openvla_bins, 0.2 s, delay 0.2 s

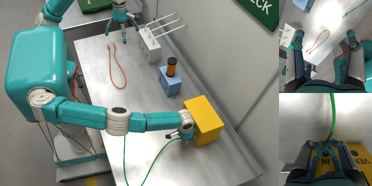R 236 225 1139, 21 52 83, 41 -81 41, 12, tips 0 -10 122, 11 0 122, 0 15 123, -14 0 123. L -82 -291 1064, 1 59 80, 20 79 -58, 126, tips 0 73 123, 73 0 123, 0 -73 123, -73 0 123. Base. Camera 1107, -1 -59 -80

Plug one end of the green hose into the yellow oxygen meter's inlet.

132 127 129 133 137 121 1 128 128 128 128 128 128 128 128 128 128 128 128 128 128 128 128 128 128 255 128 128 128 128 128 128 128 128 128 128 128 128 128 128 128
